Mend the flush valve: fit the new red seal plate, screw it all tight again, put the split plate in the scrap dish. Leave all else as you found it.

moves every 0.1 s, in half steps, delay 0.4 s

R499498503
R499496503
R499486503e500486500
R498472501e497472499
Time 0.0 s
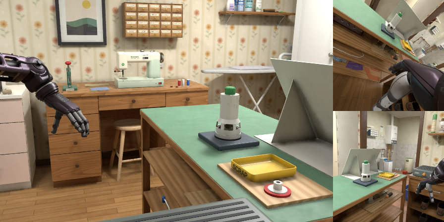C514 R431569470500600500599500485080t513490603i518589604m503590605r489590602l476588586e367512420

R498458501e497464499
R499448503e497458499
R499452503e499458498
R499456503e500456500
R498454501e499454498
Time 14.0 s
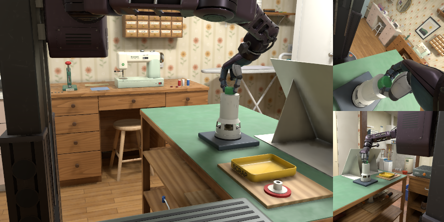C514 R551541493500600501436500577022t514522604i521557606m505555605r491536547l482535542e526481427

R493498499497504499500t501506499i499496499m500497499
R493498499497516499500t500499500i500502500m500502500
R496496500498536501500t501497500i501504500m500504500
R496498500498568501500t501494500i500507500m500507500r500500501l500500501
R497498499497596499500t502494500m500508500r500499503l500499503
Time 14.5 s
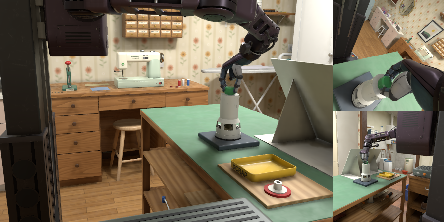C514 R551541493500600501435499576022t513521604i520557606m505555605r491536547l482535542e527481429

R497498499499602498500t501497500i499503500m500504500r500497504l501497504
R499498503502594499500t499500500r500499505l500499503e485426474
R498500505502584499500r500500503
R497498504500568500500r500500502l500500501e496410522
R495498503500554500500t500501500r500500502l501500501e496434524
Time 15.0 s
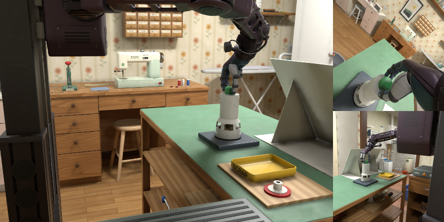C514 R551541493500600499479501598037t513514605i520564606m505564605r491535549l481534544e524479420

R494498501501548502500e497478504
R496500500501546502500r500500502l500500501
R498500501500556500500r500500502l500500501e498560465
R500500500499580498500l500500501
R503498501499604498500l500500501
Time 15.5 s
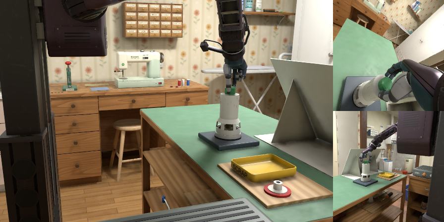C514 R551541493500600499538501592036t512515605i520564606m505564605r491534553l482533547e522460420

R502496504501616497500l500500501e522530547
R498498505499618498500l500500501e528500578
R498498505499620498500e528468609
R497500504497620499500e520442629
R498498501497618499500l501500501e506428640
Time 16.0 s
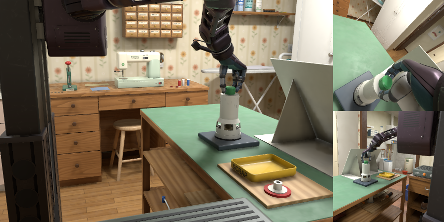C514 R550541493499600500586501551036t512515605i520564606m505564605r492534555l482533548e522471417

R497498499497620499500e492432636
R499496498497620499500e483446630
R498496501497608499500e480464607
R497496504498568501500
hold
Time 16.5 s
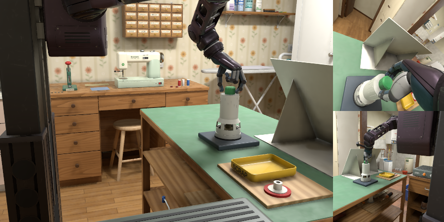C514 R551541493500600501589501455036t512515605i520564606m505564605r492534555l482533550e527463443

hold
hold
R498498501t500503500i500497500m500498500
Rt500505500i500494500m500495500
Rt500505500i500494500
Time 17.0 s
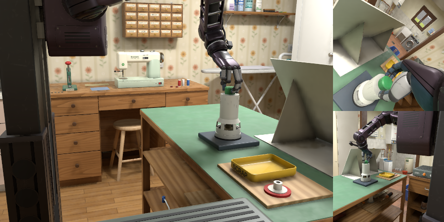C514 R550541493500600500548500412036t512515605i520564606m505564605r492534555l482533550e524456462

Rt500505500i500494500m500495500
Rt500500499i500499500m500495500
Rm500495500
Rt500506499i500495499m500499499
Rt501512498i499492498m500497498r500500498l500500498
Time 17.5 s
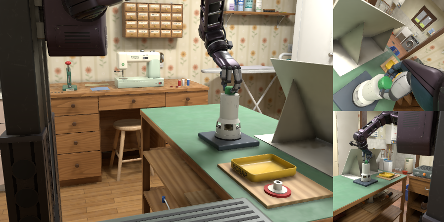C514 R551541493500600500549500413027t513519605i520559606m505559605r492534555l482533550e524456463

Rt501513498
R496500502499488498500m500496499r500500497e494486505
R498500501499472498500l501500498
R498500501500442500500r500500498e493470486
R498500501500410500500r500500498l500500498e501478453
R498500501500390500500e508492418
R498500501500382500500t501513497i499492498m500495498r500500498l500500498e510510392
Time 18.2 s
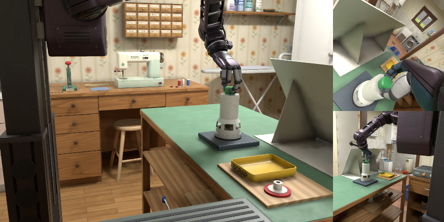C514 R551541493500600500551500414025t512520604i520558606m505558605r492534553l482533548e524456463

R496500502501382502500t501514497i499491498m500494498r500500498e509534370
R497500504500382500500t501515496i499490498r500500498l500501498e502558353
R497500504502384499500r500501498e491570352
R496500502502384499500e480560376
R496500502500390500500i499490497l500501499e478538412
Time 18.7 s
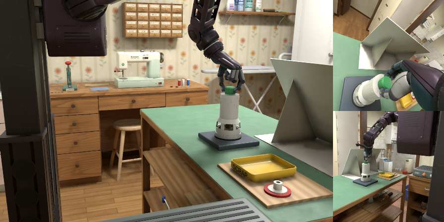C514 R551541493500600500596500471025t513520604i520558606m505557605r492534551l482533546e525452449

R495500503500400500500
R493502504501412502500m500493497r500501499
R496500502503430501500
R499498503502450499500e501474520
R499498503501460497500t505514497i499491498r500501499
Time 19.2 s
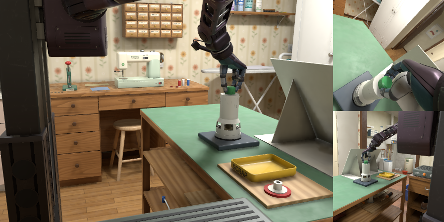C514 R551541493500600499577501563024t512521604i520558606m505558605r492535548l482534544e523465420

R497498504500462500500
R498498501501460502500e501576466
R496500502498454501500
R496500502498432501500t502513497i499492498m500495499
R496498502500408500500t501512497m500496499
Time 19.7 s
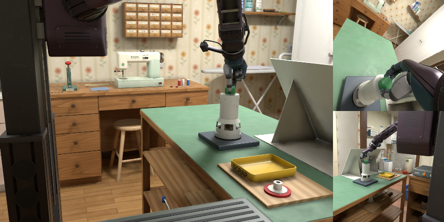C514 R551541493501600500532500595024t511520604i520557605m505557605r492536547l482535543e522459421

R496498502501392502500t501514497m500495499e523554554
R495500503502390499500t501515496i498491498m500494498
R495498503502420499500
R495498503500462500500
Rt501516496m501495498
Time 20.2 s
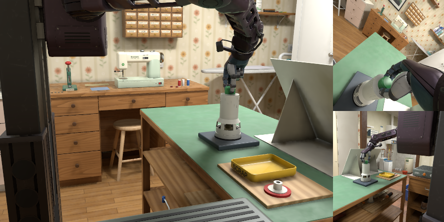C514 R551541493500600499482501598024t513520604i520557606m505557605r492536547l482535543e523477418

hold
hold
Rt501509498i500495499m500497499
R496500500499504498500t500501500i500499500m499500500
R496498500499518498500t500498500i500502500m499502500
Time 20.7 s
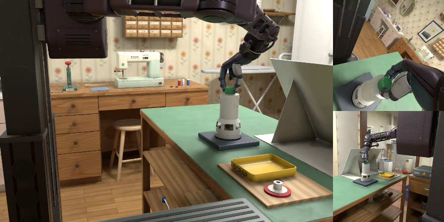C514 R551541493500600501434499575024t513520604i519557606m504556605r492536547l482535543e527482429

R496498500499536498500t500497500i499505500m500504500
R498500501499568498500t501496500i500507500m500506500r500500501l500500501
R500500500500596500500r500499504l501498502
R498500501500602500500t500499500i501502500m501503501r500497504l500499502e477448445
R498498501502594499500m501501500r500498505l500499504
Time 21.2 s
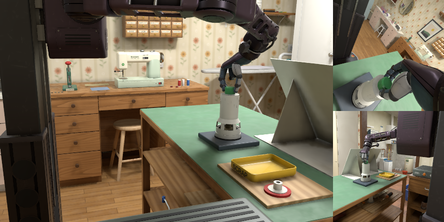C514 R551541493500600500437500578027t512518605i520557606m504557605r492536547l482535543e526482428

R497498504502584499500t500501500r500500503
R496498502502570499500r500500503
R496498502500560500500r500500503l501499503e496438520
R494498501501554502500r500500502e497472508
R495498503501554502500l500500501
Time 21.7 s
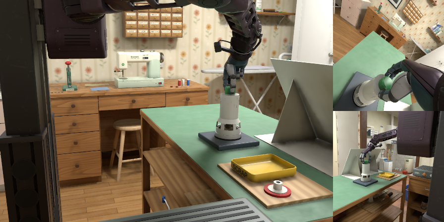C514 R551541493500600499502501600036t513514605i520564606m505563605r492534551l482534545e522473417

R498500501500574500500r500500501l500500501
R501498502499598498500e511548504
R502496504501614497500
R500496504501618497500e525522563
R498500505500620500500e527488594
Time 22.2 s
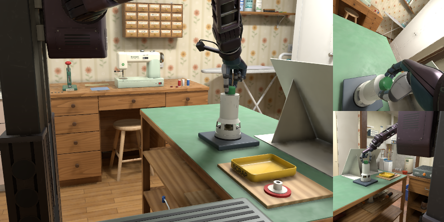C514 R550541493500600499552501585035t513515605i520563606m505563605r492534555l482533550e521462419

R497502504500620500500e521452622
R498500501497618499500e508432640
R497498499497620499500e493430642
R497496499496620500500e481442640
R498496501497618499500e476460622
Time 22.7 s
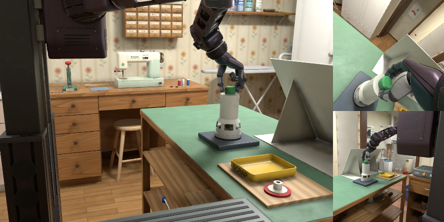C514 R550541493499600501599501511035t513515605i520563606m505563605r492534556l482533550e526469428

R499496503497584499500
R497496504500542500500e491494536
hold
hold
hold
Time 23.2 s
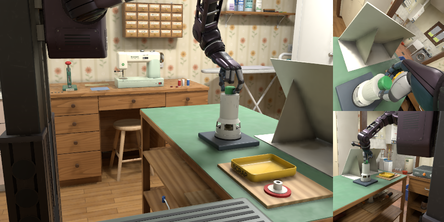C514 R550541493500600500564500423035t513515605i520563606m505563605r492534556l482533550e524455460

Rt500506500i500493500m500495501
hold
Ri500493500m500495500
Ri500498499m500494499
Ri499496499m500498499
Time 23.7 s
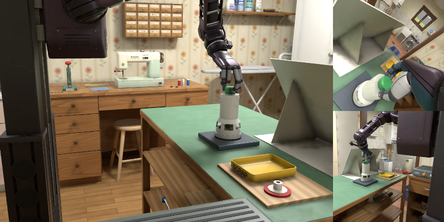C514 R550541493500600500548500412035t513515605i520563606m505563605r492534556l482533550e523455464

Rt500508498i499493498m500496498r500500499l500500499
Rt501514497i499491498m500494498r500500497l500500498
Rt501512497m500495498l501500498
R498498501500494500500l501500498
R498498501498478501500r500500498l501500498
R498498501498454501500r500500498
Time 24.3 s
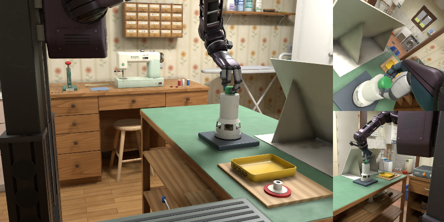C514 R551541493500600500548500413025t513520605i520558606m505558605r492534555l482533550e523455464

R498500501500422500500e502484459
R496500502500396500500r500500498l500500498e510496421
R496498502500384500500t500513497m500495499r500500498e511508398
R496500502503382501500t500514496i498491498m500494498r499500498l500500498e511534371
R495500503503382501500t501516496i498490498m499493498r499500498e505558359
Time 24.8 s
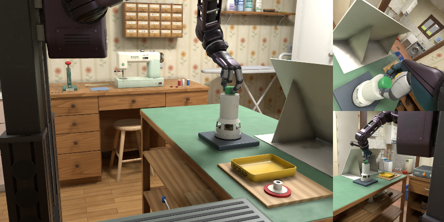C514 R551541493500600499566500425024t513520605i521557606m506557605r492534552l483533547e523453463

R495498503503382501500t501515496l500501499e493570353
R496498502500382500500r500501498l500501499e483558377
R496498502502386499500e477536406
R496500502502400499500
R495500503501412502500
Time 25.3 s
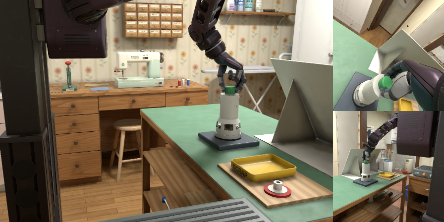C514 R551541493499600500599501512024t513521604i520558606m505558605r492534549l482533544e525458437

R495500503501424502500
R498498501502440499500e498464523
R501498502502452499500
R499498503500458500500t502512497i499492498r500501499l500501499
R498498501500456500500t502510498i499493498m501495499
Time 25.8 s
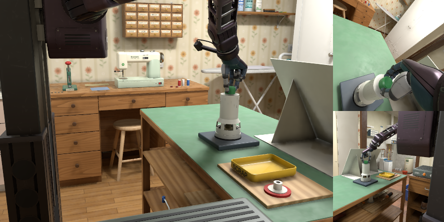C514 R550541493500600499555501584024t512521604i520557606m504558605r492534548l482534544e522462419

R498498501500452500500t501511498
R498498501500430500500m501496499r500501500
R496498502500406500500e517570525
R496498502500390500500
R496498502502388499500t500513497i499492498m500494498e526536574
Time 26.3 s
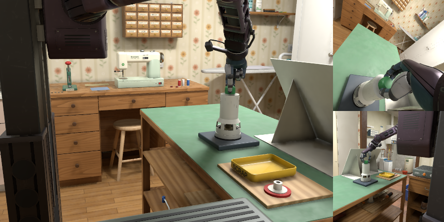C514 R551541493500600499516501599024t513520604i520557606m505557605r492535547l482535543e522466418

R496498502502420499500t501515496i499491498m500493498
R496498502500464500500i499491497
Rt500516495
hold
hold
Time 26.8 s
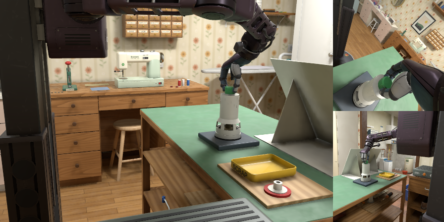C514 R551541493500600500440500580024t513520605i520557606m505557606r492536547l482535543e526480425

Rt501509498i499495499m500496499
R496498502500504500500t500501500i500499500m500499500
R496498502500516500500t500498500i500502500m500502500
R496498502500534500500t500496500i500504500m500504500
R498498501499568498500t501495500i500507500m500507500r500500501l500500501e485480447
R497500499499596498500r500500503l500499503
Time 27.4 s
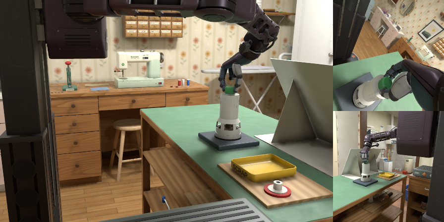C514 R551541493500600500434500575024t512520604i520556605m505557606r492536547l482535543e527481429

R497498499500602500500t500499500m500503500r500499503l501498505e477448446
R496498502500596500500i499500500r500498505
R497498504502584499500r500499503l500500503
R496498506502566499500t500501500r499501503l500500502e495412525
R497498504502550499500r500500502
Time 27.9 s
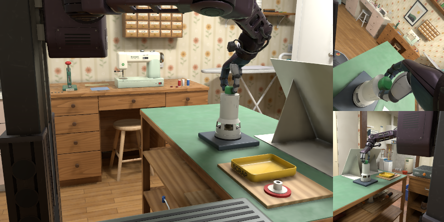C514 R551541493500600499470501596036t513514605i521563606m505563606r492536548l482535544e524478420

R496498500501542502500r500500502l500500501e497448530
R494498501501542502500l500500501
R496500500500544500500e499542467
R498500501500564500500r500499501e503576461
R501498502500590500500
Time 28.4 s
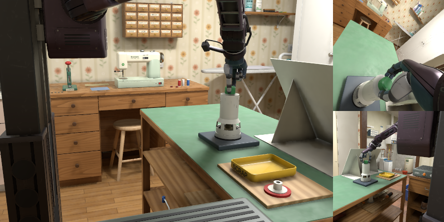C514 R551541493501600499534500594036t513515605i520563606m505564606r491535553l482533549e522459422

R504496503499612498500
R500496504499618498500e525522563
R498500505499618498500e527484594
R497500504499618498500e521448622
R498500501497618499500e508430641
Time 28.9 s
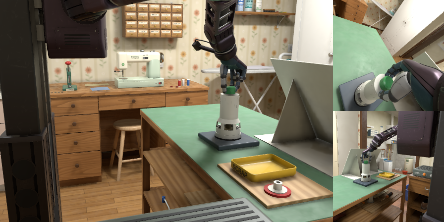C514 R550541493499600499575501567035t513515605i520563606m505564606r492534555l482533550e522467418

R498498501496618500500e494428644
R498498501496620500500e482440641
R498496501497618499500e476460622
R498496501499588498500e481482583
R497496504500544500500
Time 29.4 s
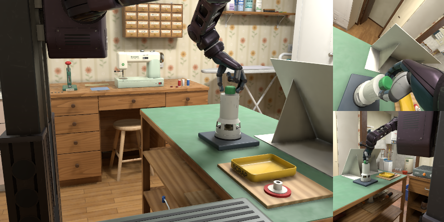C514 R551541493499600501596501474035t513515605i520563606m505564606r492534555l482533550e527463440

R498498501
hold
hold
Rt500505500i500494500m500494500
hold
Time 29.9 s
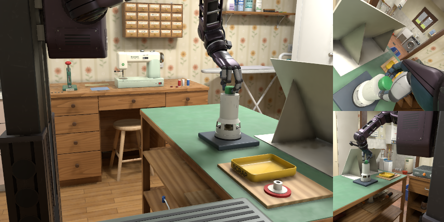C514 R551541493500600500549500413035t513515605i520563606m505564606r492534555l482533550e523455464

Rt500505500i500494500m500494500
Rt500504500i500499499m500496499
Rt500501500i500497499m500498499
Rt500507498i500494498m500495498r500500499
Rt501513496i499491498m500493497r500500497l501500498
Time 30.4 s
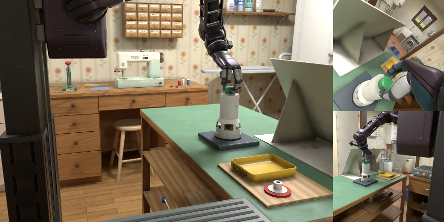C514 R551541493500600500549500413029t513518605i520560606m505560606r492534555l482533550e523455464

R496498502t501515496i499490498m500492497
R496498502499496498500
R496498502499482498500r500500498l500500498
R496498502499458498500r500500498
R498498501500424500500r500500498l500500498
R496498502500398500500t500513497r500500498l501501498e507490429
R496498502501386502500i499492498r500500498e512506400
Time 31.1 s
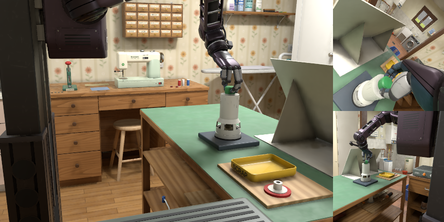C514 R551541493500600500550500413025t513521604i520558605m505558605r492534553l483533548e523455464

R496498502501384502500r500500498l500501498e512528377
R495498503500380500500r500501498e507552358
R495498503502380499500e496572350
R496498502502382499500l500501499e484568367
R496498502502386499500e477540397
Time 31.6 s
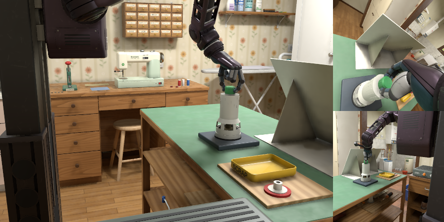C514 R551541493500600500592500460024t513521604i521558605m505558605r492533550l483534545e524452452

R496498502500396500500r499501499
R494500501501408502500
R494498501501422502500
R498498501502440499500e497454530
R501496502502454499500t504512497i498492498m500490497r500501500
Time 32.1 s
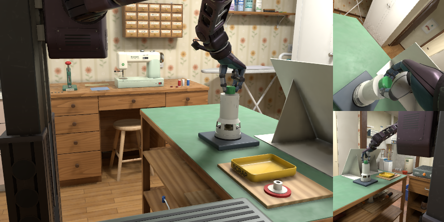C514 R551541493500600499583501556024t513521604i521558605m505558605r492534548l482535543e523465421

R499496503502460499500
R499498503500460500500t502514496m500492497
R498498501500460500500e502574468
R498498501500446500500t499512497i499494499m500495499
R498498501500422500500t499509498i499495499m500496499
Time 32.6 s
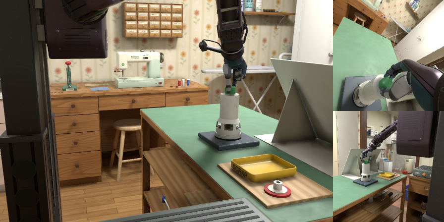C514 R551541493500600499535501594023t513521604i521557605m505558605r491535547l482535543e521457422

R498498501500400500500t498510498i499494499e518558536
R496498502500388500500t498511497i499493498m500494498
R496498502502400499500t499513497i499492498m500493498
R496498502502440499500t499514496
hold
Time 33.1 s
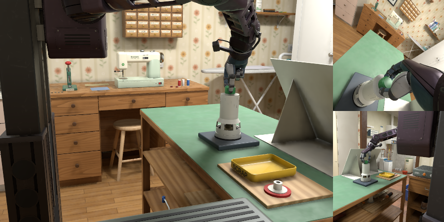C514 R551541493500600499492501600024t515521604i520558606m505558606r491536547l482535543e523475417

hold
Rt499514496
Rt499512497i499494498m500494498
Rt500505499i500497499m500498499
Rt500499500i500501500m500501500
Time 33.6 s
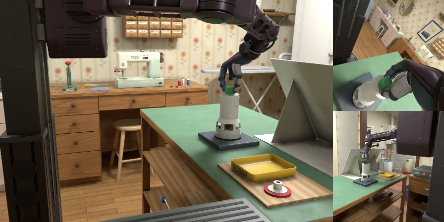C514 R551541493500600501434499575023t514521604i520557605m505557606r491536547l482535543e526482428

R497498504500514500500t500497500i500503500m500503500
R497498504500530500500t500496500i500505500m500505500
R498498501498562501500t499496500i500506500m500505500r500500501l500499502e488476454
R497500499497590499500t499496500i500504500r500498505
R497498499499602498500t499499500r500499504l501498505
R496498502502594499500m501500500l500499503e481442462
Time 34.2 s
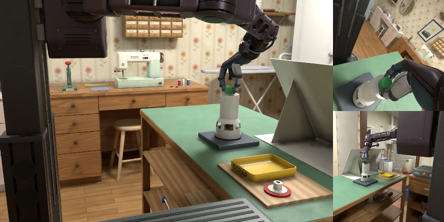C514 R551541493500600500436500577027t514519605i520558605m505559606r491536547l482535543e526482428

R497498504502586499500r500500502l500500503
R497498504502574499500l500500501
R495498503502560499500r500500502l500500501e495434521
R494498501501552502500r500500502l500500501e496480500
R496498502501552502500e498524483
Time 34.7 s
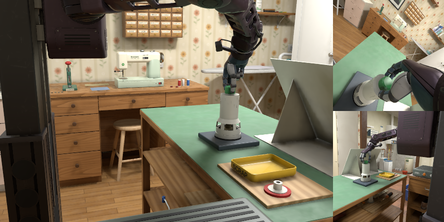C514 R551541493500600499499501600036t513515605i520564605m505564606r491535552l482533547e522473417

R498498501500566500500e501558475
R501500502499590498500r500500501l501500501
R501498502501610497500
R502496504501620497500r500499501e524522557
R500498504501620497500l500499500e528486587
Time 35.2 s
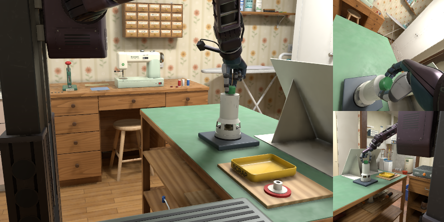C514 R550541493499600499550501587035t513515604i520564605m506563606r492534554l482533549e521463418

R498500505499620498500e525452617
R497500504497618499500e515432631
R498498501497620499500e500428643
R499496498497620499500e488436636
R499496498497620499500e479452627
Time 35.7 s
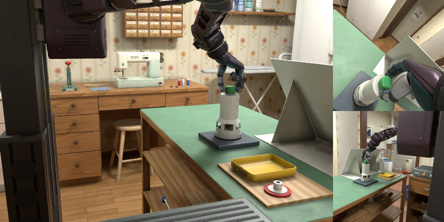C514 R550541493499600500599501517035t513515604i520564605m506563606r492534555l482533550e525471426

R498496501498598501500e481472595
R497496504498554501500
hold
hold
hold
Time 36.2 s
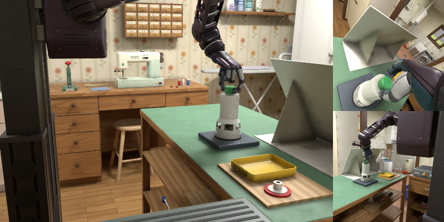C514 R551541493500600500567500426035t513515604i520564605m506563606r492533556l482533550e525457457

R497500504t500505500i500495500m500494500
hold
Rt500505500i500495500m500494500
Rt500504500m500499499
Rt500501500i500499500m500498499
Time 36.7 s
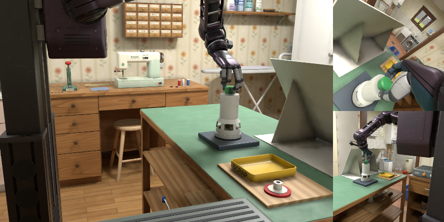C514 R551540493500600500548500412035t513515604i520564605m506563606r492533556l482533550e524456463

Rt500506498i499496499m500495498r500500499
Rt501512497i499494499m499492498r500500497l501500498
Rt501515496i499492498m499491497
R496498502500498500500
R496496502500484500500i499492498m500492497r500500498l501500498e494482501
R498496501502464499500r500500498
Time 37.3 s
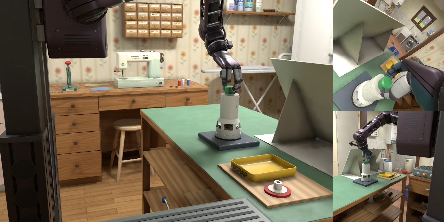C514 R551541493500600500548500412025t513521604i520559605m506559605r492533554l482532549e524456463

R498496501502432499500r500500498l500500498
R498496501500402500500e503484436
R498496501500386500500r500500498l500500498e507494411
R496496502500382500500e509514385
R495496503502382499500e508542364
R496496504502382499500m500492498r500501498l500501499e500566350
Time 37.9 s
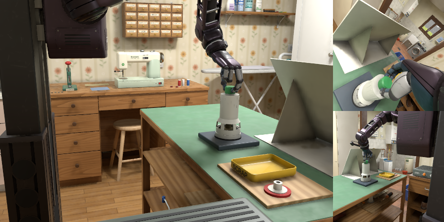C514 R551541493500600500568500426024t513521604i520559605m505558605r492533551l483533546e523452461

R495496503502384499500e488574361
R496496502502386499500e479548392
R495496503502394499500
R493498504501404502500
R493498504501416502500
